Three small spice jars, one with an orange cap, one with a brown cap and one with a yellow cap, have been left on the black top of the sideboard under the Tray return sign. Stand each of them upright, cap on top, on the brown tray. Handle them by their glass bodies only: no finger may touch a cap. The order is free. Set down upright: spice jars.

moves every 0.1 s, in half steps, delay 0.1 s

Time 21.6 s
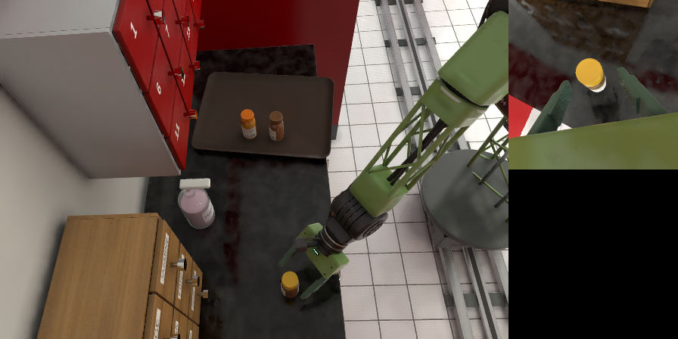C560 R501741310443573463445500583080e596603372

R491542492
R493526496500500500500
R497512498
hold
R500500500500500500478
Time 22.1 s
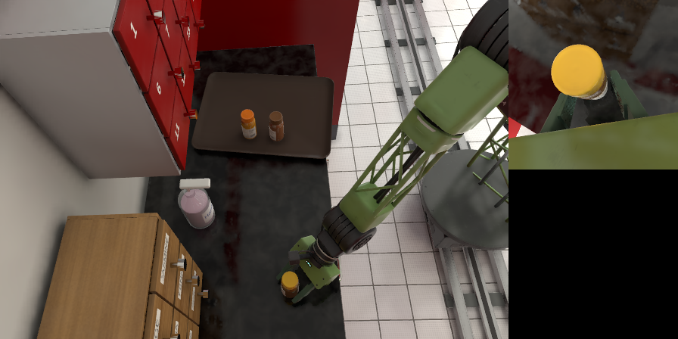C560 R498752308443573463445500583056e590611368

R500500500
hold
hold
hold
hold
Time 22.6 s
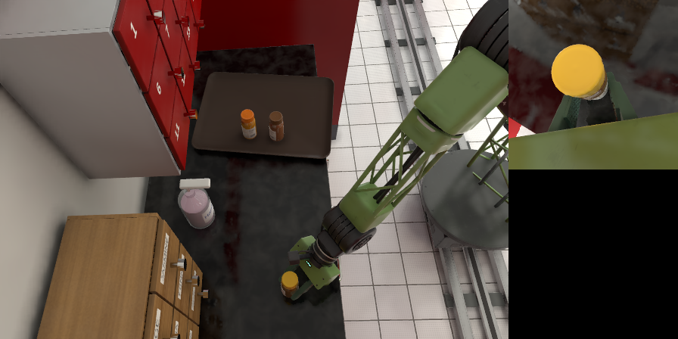C560 R498752308443573463445500583042e590611368

R500496500500500500490
R500482500
R500468500
R500458500
R500458500
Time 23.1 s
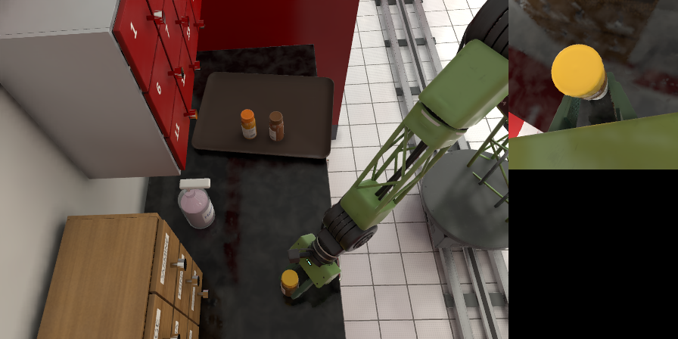C560 R498747308443573463445500583041e591609369

R502472501
hold
hold
hold
R501500520
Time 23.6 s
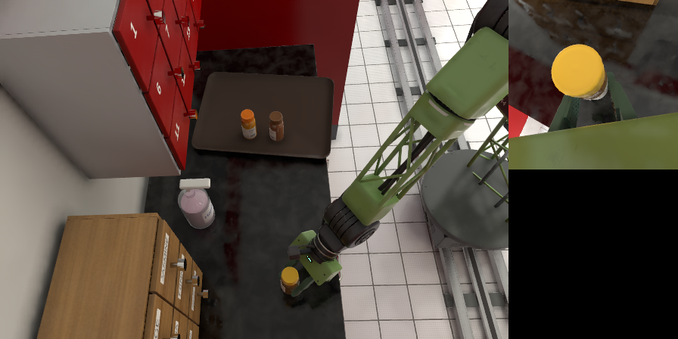C560 R498743308443573463445500583041e594606371

R504500541500504500500
R507500562500506500500
R510500576500508500500
R511502591500508500500
R512500601500510500500
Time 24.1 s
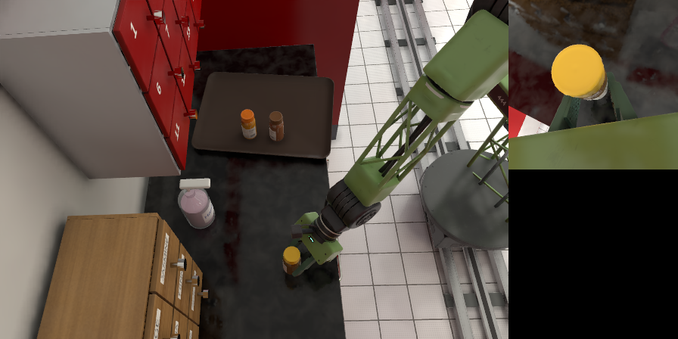C560 R500743322441573465449500586041e593602377

R513502607500512500500
R512502609500512500500
R513500607500512500500
R513500607500512500500
R512502606501512498500
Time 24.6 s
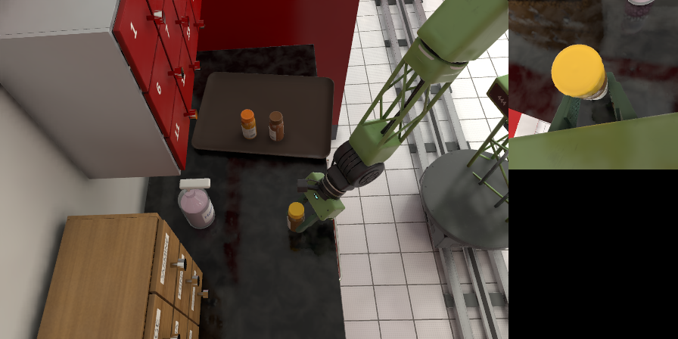C560 R504743351438573471458500591041e592596391

R510500608501512498500
R513498607500512500500
R515500608500514500500
R513500607502514501500
R513500607502514501500
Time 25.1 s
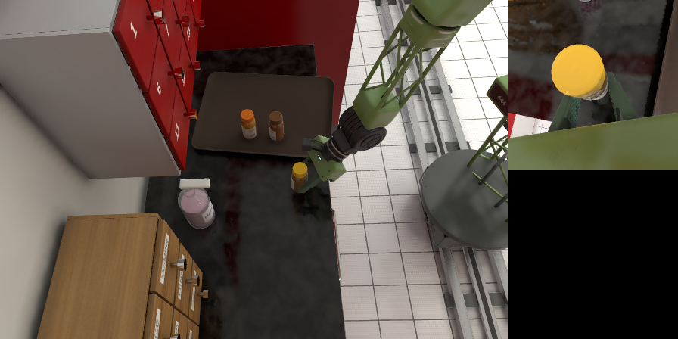C560 R507744380435573478469500595041e591591406

R512498609500514500500
R512500609501516498500
R513500607501516498500
R514502603500514500500
R511508591500512500500
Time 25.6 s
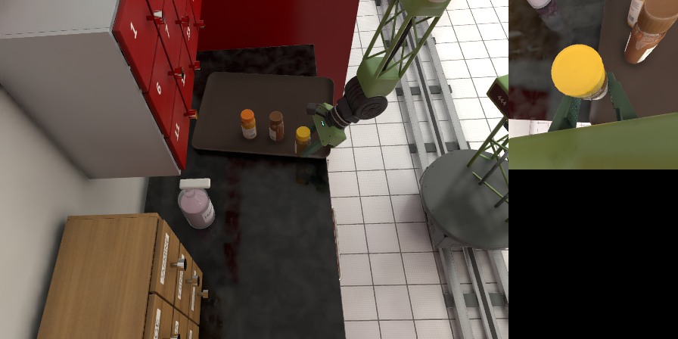C560 R511744409433573488482500598041e590588422

R508516572500512500500
R505528547
R504532527502504501500
R502524511
R501512503
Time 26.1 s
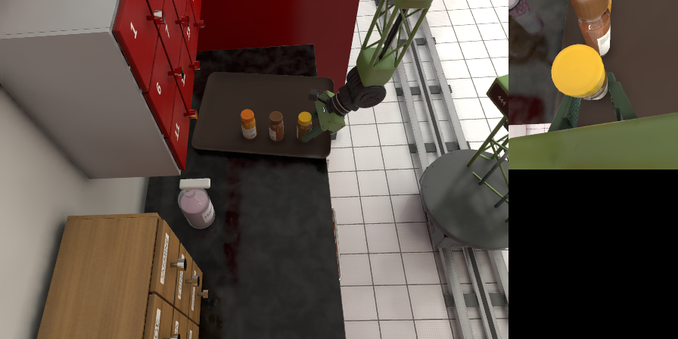C560 R513750424432573492489500599041e586591431

R502506501
hold
R500500500
hold
hold
hold
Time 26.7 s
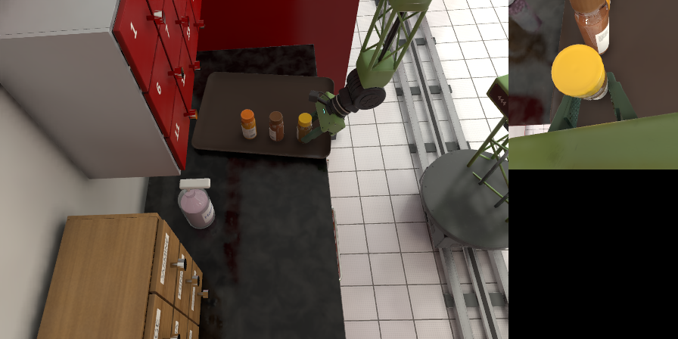C560 R513751424432573493489500599041e584593431

R500500500500500500519
hold
hold
hold
hold
hold
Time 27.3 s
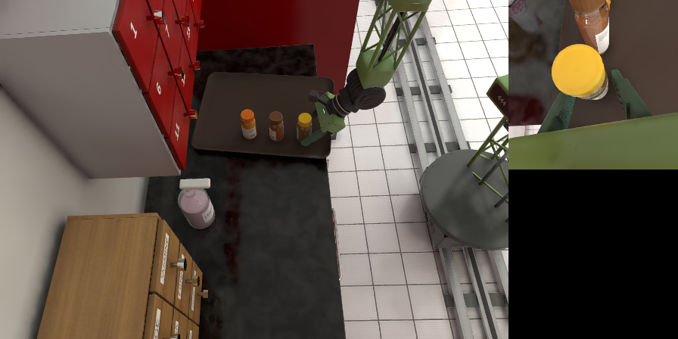C560 R513751424432573493489500599060e584593431

R502490501500500500520
R507474500
R516456501
R521440502
R524428504
R528418504
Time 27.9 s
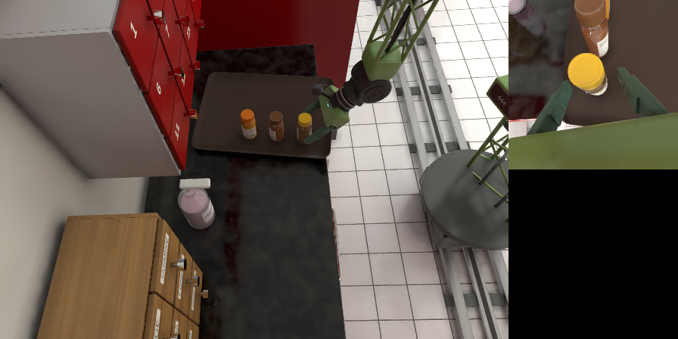C560 R515742424432573493489500599080e592585432

R536416504
R544418505
R547426505
R546436504
R538448504
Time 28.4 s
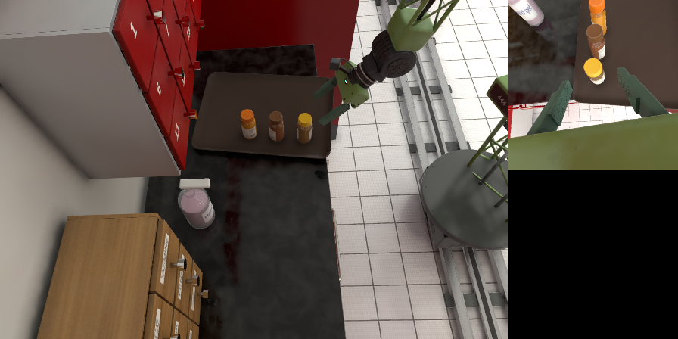C560 R526721425432573493489500599080e615569435

R531462504
R519476503
R507490500
hold
hold
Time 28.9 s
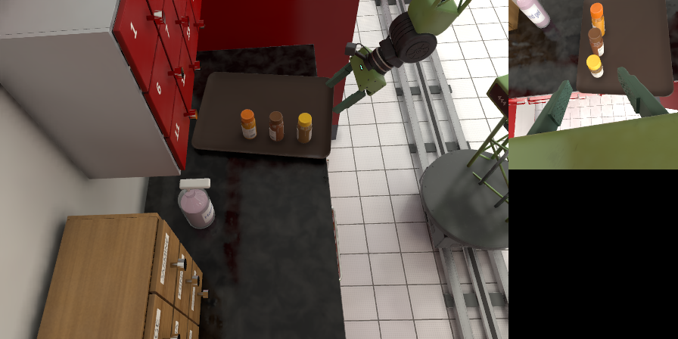C560 R533711426432573493489500599080e627562436

hold
hold
hold
hold
hold
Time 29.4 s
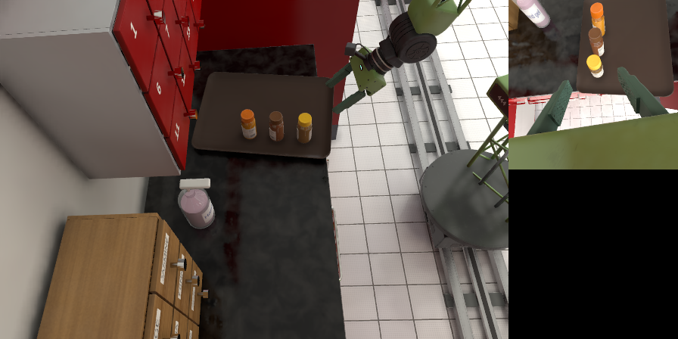C560 R533712426432573493489500599080e627562436

hold
hold
hold
hold
hold
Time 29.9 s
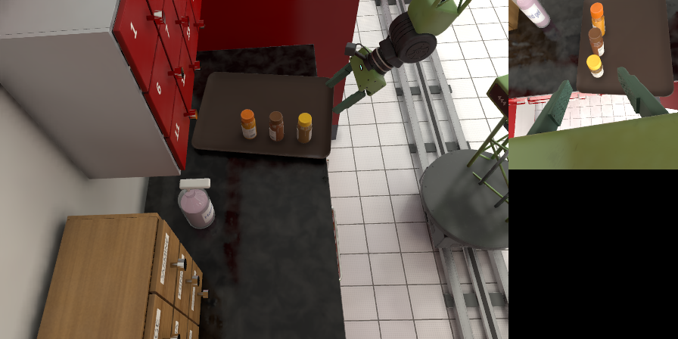C560 R533712426432573493489500599080e627562436

done
